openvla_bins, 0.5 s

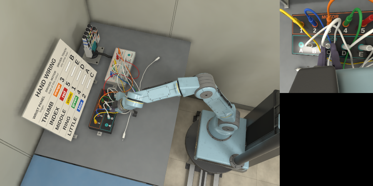R -148 91 1324, -65 31 69, 3 -90 43, 10. Base. Camera 1296, 1 -43 -90

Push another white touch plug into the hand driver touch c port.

128 129 126 128 128 128 91 128 128 128
